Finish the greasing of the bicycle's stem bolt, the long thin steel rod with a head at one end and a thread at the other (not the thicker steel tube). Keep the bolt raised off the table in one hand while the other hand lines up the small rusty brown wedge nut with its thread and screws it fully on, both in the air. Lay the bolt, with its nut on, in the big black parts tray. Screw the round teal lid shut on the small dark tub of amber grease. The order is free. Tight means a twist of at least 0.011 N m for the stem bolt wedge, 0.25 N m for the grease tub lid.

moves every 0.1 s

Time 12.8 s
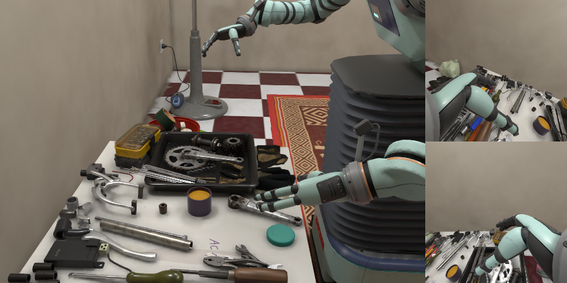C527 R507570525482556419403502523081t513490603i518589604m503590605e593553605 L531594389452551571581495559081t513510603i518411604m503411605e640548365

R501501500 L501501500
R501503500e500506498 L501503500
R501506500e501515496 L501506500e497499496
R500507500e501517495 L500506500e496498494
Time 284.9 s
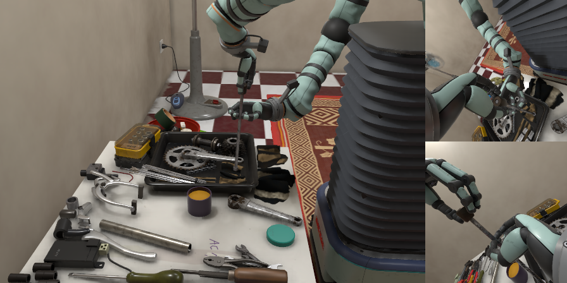C527 R517595468456500410410500544000t515530590i516545592m506538553e595560545 L520576469494600498459496409030t513482605i518440605m504439605e538502390

L501501500
hold
Lt500497500i500503500m500503500
Lt500495500i500505500m500505500
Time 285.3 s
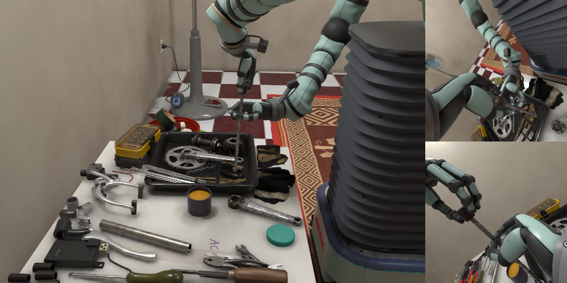C527 R517595468456500410410500544000t515530590i516545592m506538553e595560545 L520576469494600498459496409028t513481605i518441605m504441605e538502390

Lt500495500i500505500
Lt500495500i500506500m500505500
Lt500496500i500506500m500505500
Lt500496500i500506500m499505500
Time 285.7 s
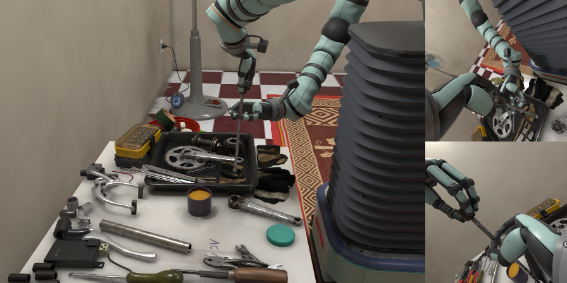C527 R517595468456500410410500544000t515530590i516545592m506538553e595560545 L520576469494600498459496409017t513476605i518447606m504447605e538502390

Lt500501500i500501500m499505500
Lt500496499i500503499m500501499
Lt501489497i500506498m500502499
Lt501483495i500509497m501502498
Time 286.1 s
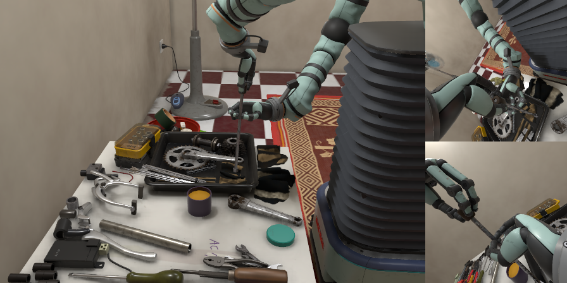C527 R517595468456500410410500544000t515530590i516545592m506538553e595560545 L520576469494600498459496409014t513475604i518449605m503448605e538502390

Lt501488496i500507497
Lt500488496i499508497m500505498
hold
hold
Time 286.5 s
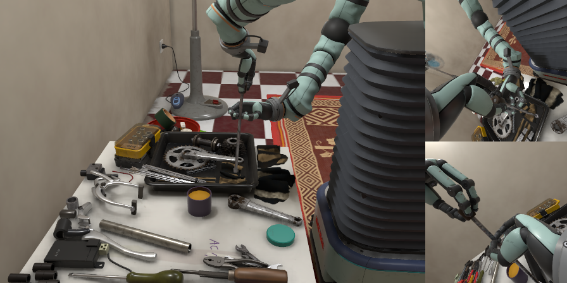C527 R517595468456500410410500544000t515530590i516545592m506538553e595560545 L520576469494600498459496409013t513474604i518449605m503447605e538502390

Li499509497
Lt501488496
L501500501t501487496
hold
Lm501506498
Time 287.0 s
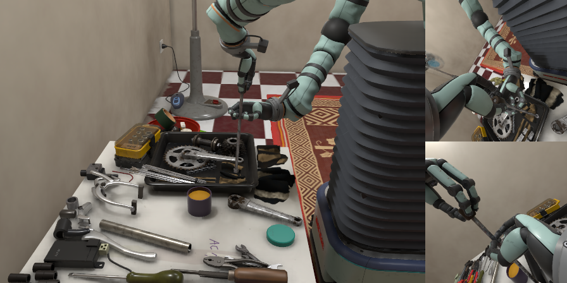C527 R517595468456500410410500544000t515530590i516545592m506538553e595560545 L520576470494600498459496409013t513474604i517450605m503447605e538502390

Lt501486496i500509497
hold
L501500500500502501500t502485496
L501500500500509500500t502485495i499509497
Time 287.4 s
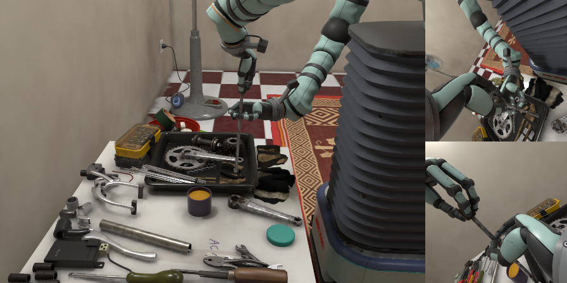C527 R517595468456500410410500544000t515530590i516545592m506538553e595560545 L520576470494600498456496410013t513474604i518450605m504448605e538502390

L501500500499518500500t502484495i499510497
L500500500498524500500
L500500500498528500500
L499500499498530500500
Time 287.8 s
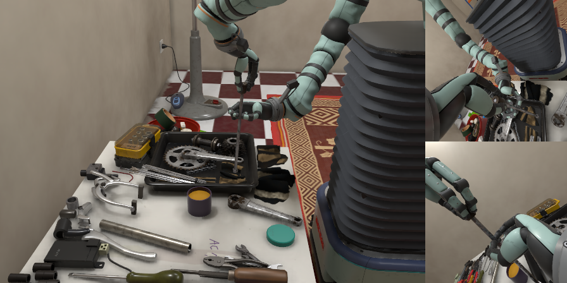C527 R517595468456500410410500544000t515530590i516545592m506538553e595560545 L520576469494600499426495433013t513474604i518450605m503447605e536505396

L499500499498529500500
L500500500498526500500
L500500500498521500500e495496522
L500500500498512500500
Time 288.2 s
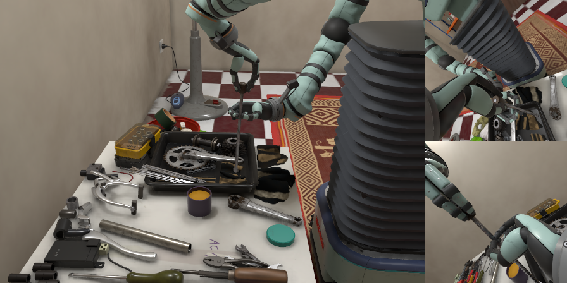C527 R517595468456500410410500544000t515530590i516545592m506538553e595560545 L519575469494600499407494463013t513474604i518450605m503447605e533505405

Rt502508496i502492495 L501500500499504500500
hold
L500500500
hold
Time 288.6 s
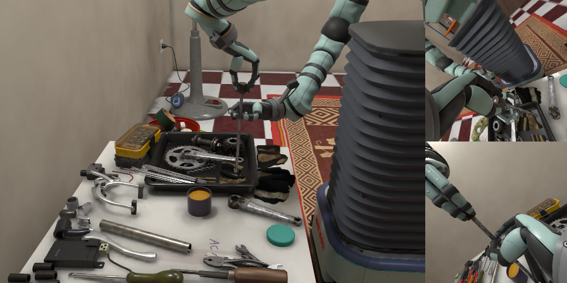C527 R517595468456500410410500544000t515530590i516545592m506538553e595560544 L519576469494600498407494465013t513474604i518450605m503447605e533504407

L501500500500501501500
L501500500499507500500
L500500500499514500500
L500500500499520500500
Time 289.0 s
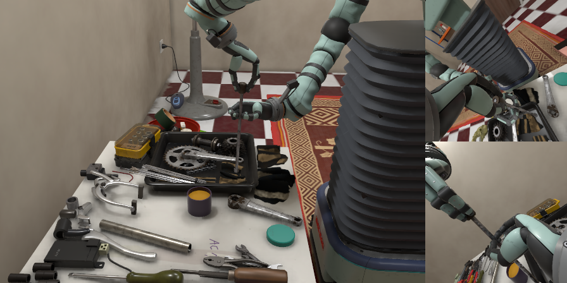C527 R517595468456500410410500544000t515530590i516545592m506538553e595560544 L519576469494600499402494479013t513474604i518450605m503447605e533504409

L500500500498523500500
L500500500498523500500
L500500500498523500500
L500500500499521500500
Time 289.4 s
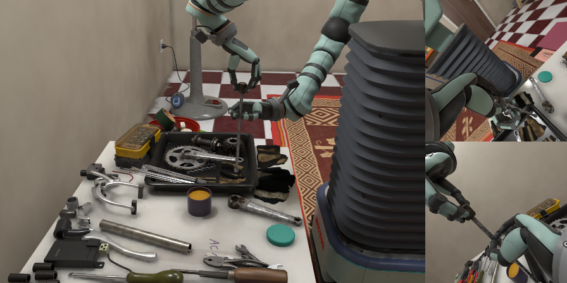C527 R517595468456500410410500544000t515530590i516545592m506538553e595560544 L519576469494600498401494514013t513474604i518450605m503447605e532504418

L500500501499517500500
L501501501499510501500
hold
L501500499500500500500
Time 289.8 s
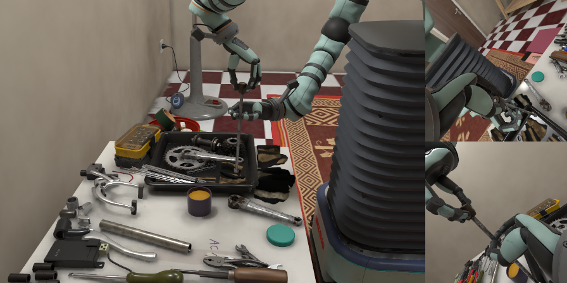C527 R517595468456500410410500544000t515530590i516545592m506538553e595560544 L519576469494600498404494527013t513474604i518450605m503447605e532504421

hold
hold
L500500500499507500500
L500500500499515500500
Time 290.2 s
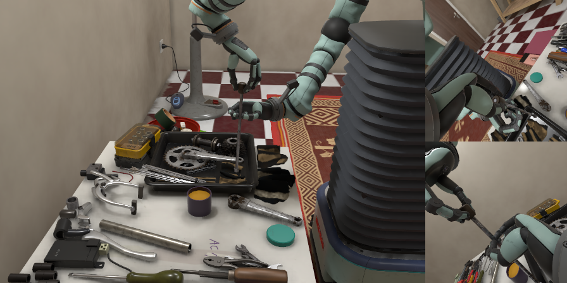C527 R517595468456500410410500544000t515530590i516545592m506538553e595560544 L518576469494600498406495534013t513474604i518450605m503447605e532504422

L501500501499520500500t501485495i499510496m500507497
L500500501499522500500
L500500501498523500500e499496513
L500500500498524500500
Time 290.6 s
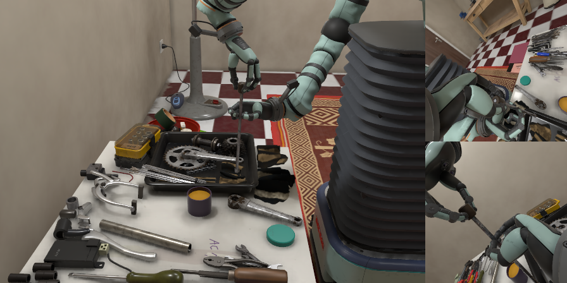C527 R517595468456500410410500544000t515530590i516545592m506538553e595560545 L518576469494600498423497564013t513474604i517450605m503448605e532504427

L501500500499521500500
L501500500499516500500
L501501500499510500500
hold
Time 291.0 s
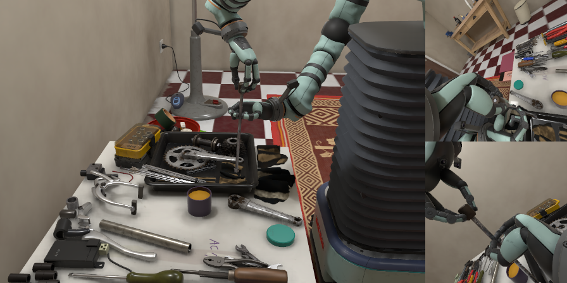C527 R517595468456500410410500544000t515530590i516545592m506538553e595560545 L518576469494600498438498578013t513474604i517450605m503448605e532504429

hold
hold
L501500500500506501500
L500500500499513500500
L500500500499518500500
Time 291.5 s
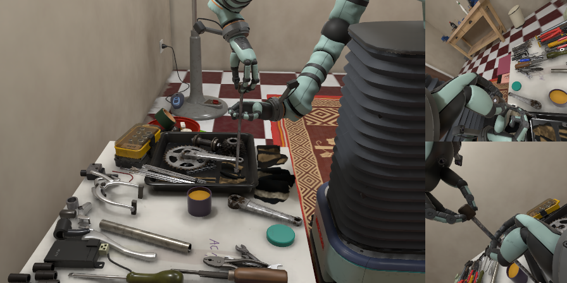C527 R517595468456500410410500544000t515530590i516545592m506538553e595560545 L518576469494600498445498584013t513474604i517450605m503448605e532504429

L501500501499520500500
L501500501499521500500
L500500500499521500500t500485495
L500500500499518500500
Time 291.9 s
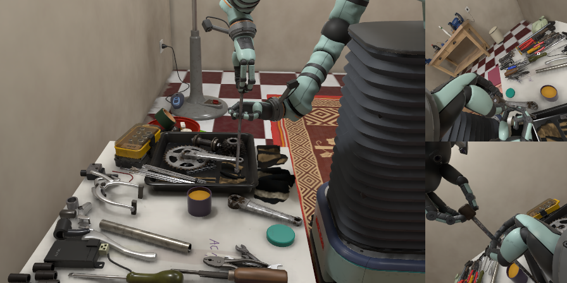C527 R517595468456500410410500544000t516530590i516544591m506538553e595560545 L518576470494600499475500597013t513474604i517450605m503448605e532505430

L501500501499515500500
L501500501499509500500
hold
hold
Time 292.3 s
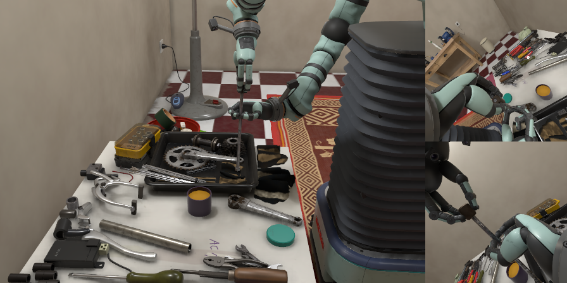C527 R517595468456500410410500544000t516530589i516544591m506538553e595560545 L518576470494600498489501599013t513474604i517450605m503448605e532505430

L501500499500503500500
L501500499500507500500
L501501500499510500500
L501501500499511500500
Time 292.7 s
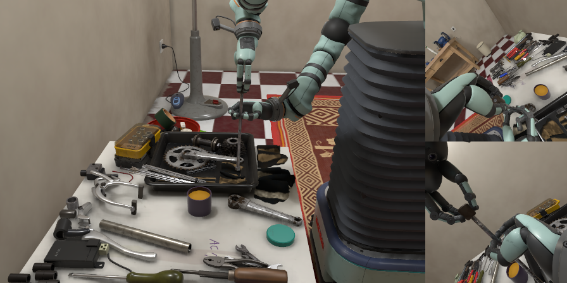C527 R517595468456500410410500544000t516530589i516544591m506538553e595560545 L518576470494600498498501600013t513474604i517450605m503448605e532506429

L501500500499511500500
L501500500499509500500
hold
hold
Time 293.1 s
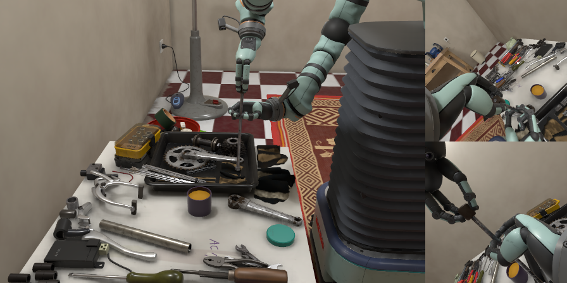C527 R517595468456500410410500544000t516530590i516544591m506538553e595560545 L518576470494600498510502599012t513474604i517450605m503448605e532506428

L500500500500501500500
hold
hold
Rt500507497i501494497
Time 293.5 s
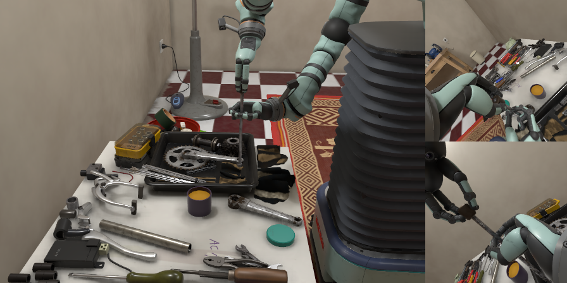C527 R517595468456500410410500544000t516533589i517541589m506538553e595560545 L518575470494600498511502599012t512474604i517450605m503448605e532506428

Rt499503499i500498499m500500502
Rt499497500i499507501m500499505
Rt499492502i498513502m500498506
Rt499490503i498514502m500499504
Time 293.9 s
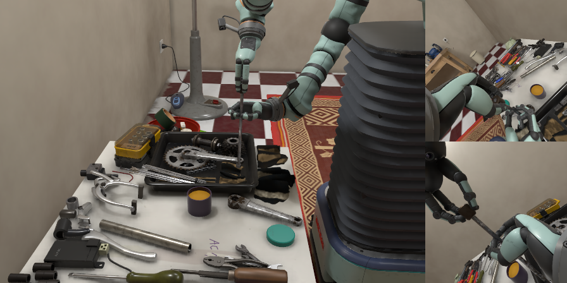C527 R517595468456500410410500544000t515530590i516547591m506537557e595560545 L518576470494600498511502599012t512474604i517450605m503448605e532506428

Rt499491502
Rt500497500i500503500m499500504
Rt500500499
hold
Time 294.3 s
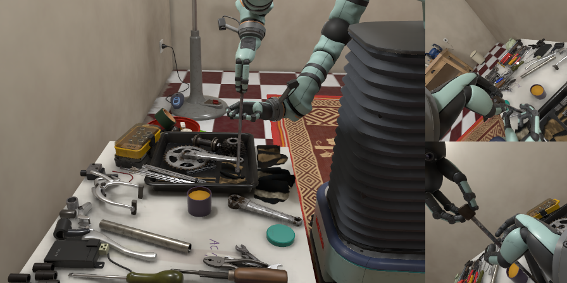C527 R517595468456500410410500544010t515523591i515555592m505536561e595560545 L518576470494600498511502599012t512474604i517450605m503448605e532506428

hold
hold
R501501501
R501502502
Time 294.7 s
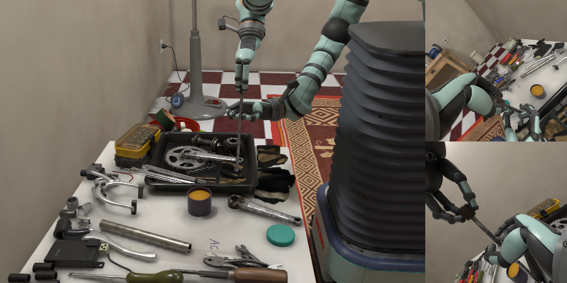C527 R517595468456500410410500544009t515524591i515555592m505536562e595560545 L518576470494600498511502599012t512474604i517450605m503448605e532506428

hold
R501502501
Lt500485495m501508496
hold
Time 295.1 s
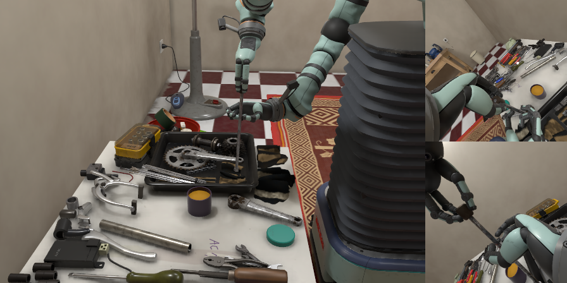C527 R517596468456500410410500544009t515524591i515555592m505536562e595560545 L518576470494600498511502599012t512474604i517450605m503448605e532506428

hold
hold
hold
hold
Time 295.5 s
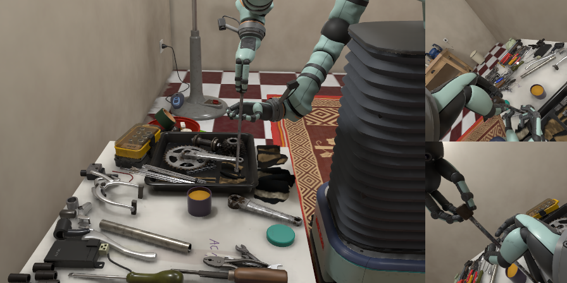C527 R517596468456500410410500544009t515524591i515555592m505536562e595560545 L518576470494600498511502599013t512474604i517451605m503448605e532506428

hold
Rt500505500i500495500
hold
Ri500495500
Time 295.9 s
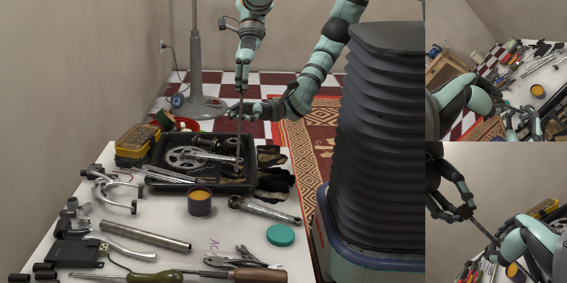C527 R517596468456500410410500544005t515527591i515552592m505536562e595560545 L518576470494600498511502599013t512474604i517451605m503448605e532506428

Ri501495500
Ri501495500
Rt500501500i501495500
Rt500503500i500495500 Lt502484495i499509497
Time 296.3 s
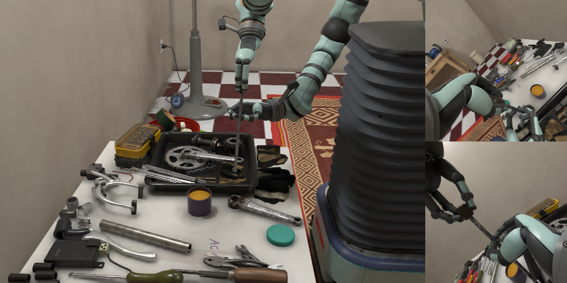C527 R517596468456500410410500544000t515529591i516547592m505536562e595560545 L518576470494600498511502599013t512474604i517451605m503448605e532506428

Rt500501499i500498499
Rt501505497i501495496m500500499
Rt501508495i502492494m501500497
hold
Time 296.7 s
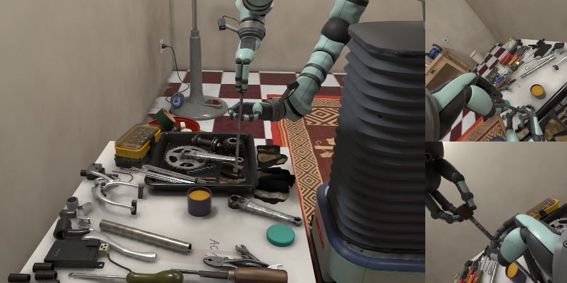C527 R517596468456500410410500544000t515530590i516545591m505536561e595560545 L518575470494600498511502599013t512474604i517450605m503448605e532506428

Rt501509496i501492496m500500497
Rm500500497 L501501500
hold
Rm500500497
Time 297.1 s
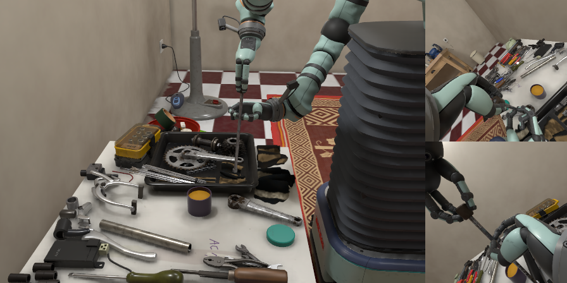C527 R517596468456500410410500544000t515530590i517545591m505536557e595560545 L518576470494600498511502599013t512474604i517450605m503448605e532506428

L501500500500502500500
L501500500500505500500
Ri500492495m500500498 L501501500500507500500
L501501500499509500500
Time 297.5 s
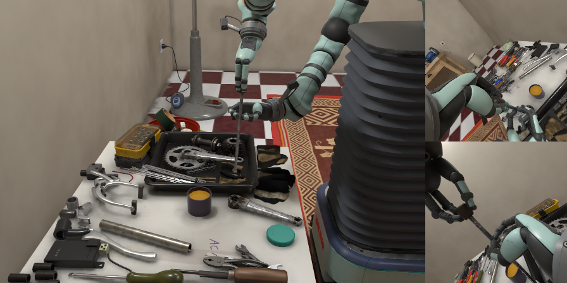C527 R517596468456500410410500544000t515530590i518545591m505536555e595560545 L518576470494600498518503598013t512474604i517450605m503448605e532507427

L500500500499509500500
R501500500 L501501500500508500500
Rt501509495m500501499 L501501500500506500500
hold
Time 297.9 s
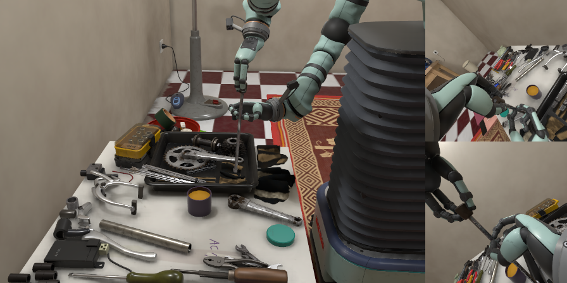C527 R517596468456500410410500544000t515530590i520544591m505537553e595560545 L518575470494600498529503596013t513474604i517450605m503448605e533508426

hold
hold
Ri498492495
Rt501504498i498496498
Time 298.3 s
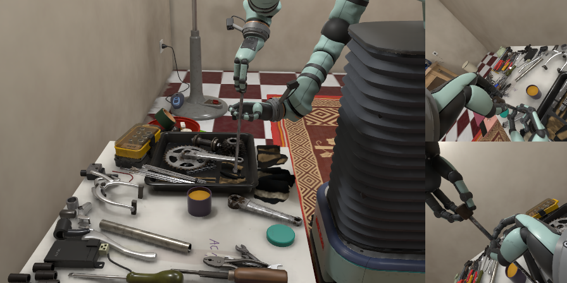C527 R517596468456500410410500544000t515530590i517545591m505537553e595560545 L518576470494600498530503595013t513474604i517450605m503448605e533508426

Rt500499500i501500500
Ri503501500 Li500509497m501506498
Rt500499500i502502500
Rt500498500i501502500
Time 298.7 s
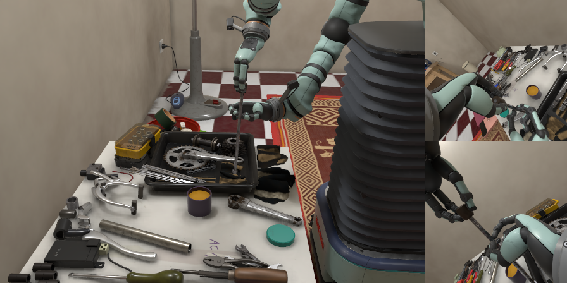C527 R517596468456500410410500544001t515528591i520546591m505537553e595560545 L518576470494600498530504595013t513474604i517450605m504448605e533508426

Rt500496500i501505500m500500501
Rt500494500i499509500m500499505
Rt500496500i497507500m500498506
Rt500499500i496504500m500499506
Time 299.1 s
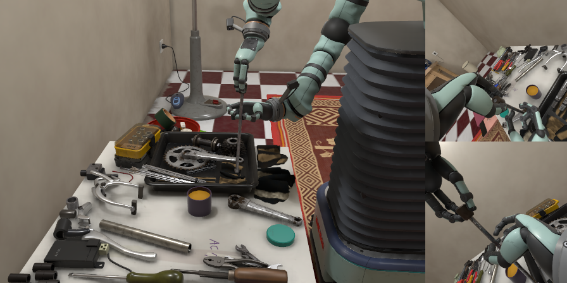C527 R517596468456500410410500544009t515523590i518554591m505536558e595560545 L518576470494600498530503595013t512474604i517450605m504448605e533508426

Rm500500505
Ri498500500
Ri498500500
Rm500501501
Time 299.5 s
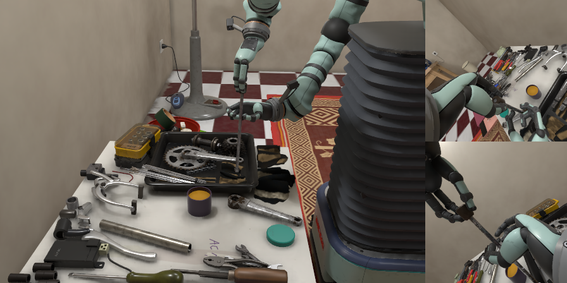C527 R517596468456500410410500544009t515524590i515554591m505536562e595560545 L518576470494600498530503595013t512474604i517450605m504448605e533508426

R500500499
hold
hold
R501501499
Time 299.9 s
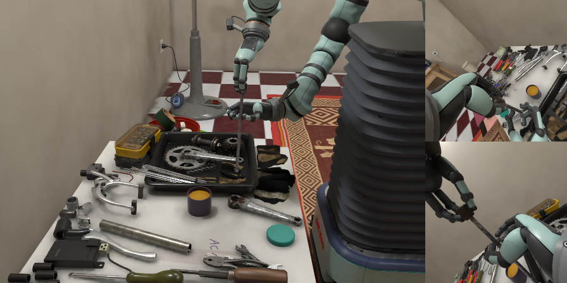C527 R517596468456500410410500544009t515524590i515554591m505537562e595560545 L518576470494600498530503595013t512474604i517450605m504448605e533508426

hold
hold
hold
R500500499
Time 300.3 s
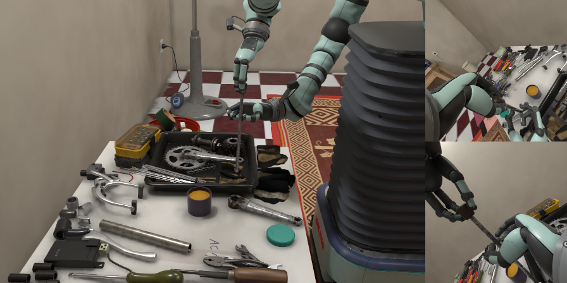C527 R517596468456500410410500544009t515524590i515554591m505537562e595560545 L518576470494600498530503595013t512474604i517450605m504448605e533508426

R499500498
hold
hold
hold
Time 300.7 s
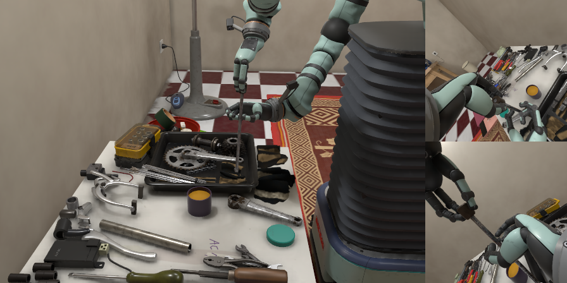C527 R517596468456500410410500544009t515524590i515554591m505537562e595560544 L518576470494600498530503595013t512474604i517450605m504448605e533508426

Rt500503500i500497500
Rt500505500i501495500
hold
Ri501495500
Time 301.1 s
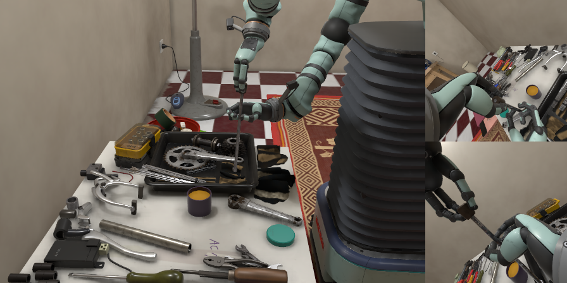C527 R517596468456500410410500544003t515528591i516550591m505537562e595560544 L518576470494600498530503595013t512474604i517450605m504448605e533508426

Ri500495500
Rt500501500i500495500
Rt499503500i500495500
Rt500501499i500498499
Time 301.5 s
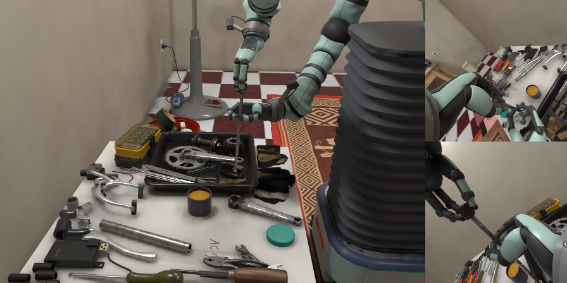C527 R517596468456500410410500544000t515529591i515546592m505537562e595560544 L518576470494600498530503595013t512474604i517450605m504448605e533508426

Rt501505497i501496497m500500498
Rt501508495i501493495m500500497
Ri502493495
Rt501508496i502492496m500500497
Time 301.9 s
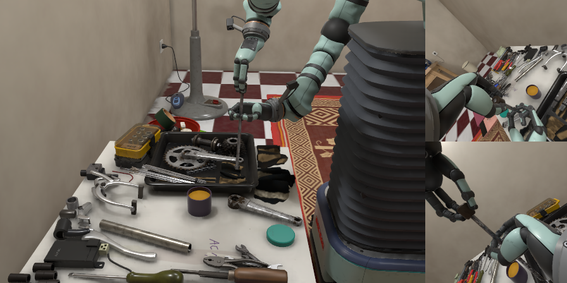C527 R517596467456500410410500544000t515532589i517543590m505537559e595560544 L518576470494600498530503595013t512474604i517450605m504447605e533508426

Rt501507497m500500497 Lt502484495m500508496
hold
Rt501507497i498495497m500500498
Rm500500498
